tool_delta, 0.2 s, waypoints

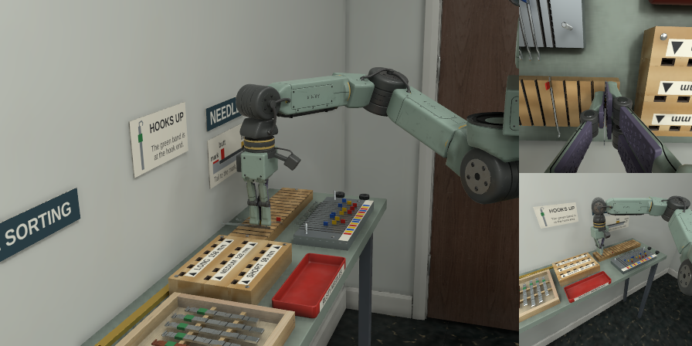R -10 455 1232, 0 100 0, -35 0 -94, 1. Base. Camera 523, -1 28 96, 100 3 0

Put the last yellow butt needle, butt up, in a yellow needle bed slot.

R562463490500500500499 B500500500
